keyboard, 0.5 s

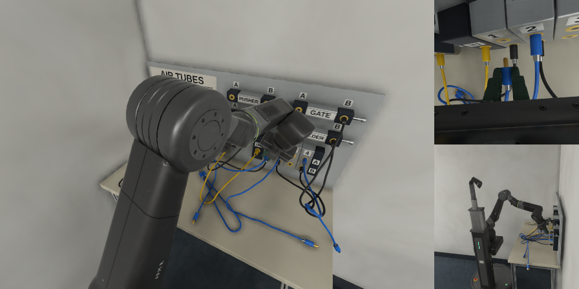R 192 463 540, -10 86 51, 84 34 -41, 14. Base. Head -63 37. Camera 1417, 0 60 80, 100 0 0

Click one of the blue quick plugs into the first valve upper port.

> d10 r1 w23 x14
